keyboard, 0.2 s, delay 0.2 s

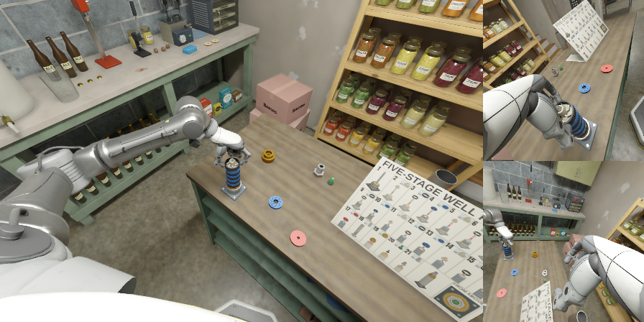R 468 160 314, -28 96 -7, -24 0 97, 38, tips 13 14 127, 17 88 129, 7 47 80, -11 43 71. L -32 552 450, 1 99 -13, -98 -1 -17, 30, tips 14 -19 124, 16 -82 123, 7 -49 68, -11 -47 60. Base. Camera 708, 0 76 65, 100 0 0

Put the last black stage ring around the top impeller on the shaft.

L> a1 f2 s1 i1 x15
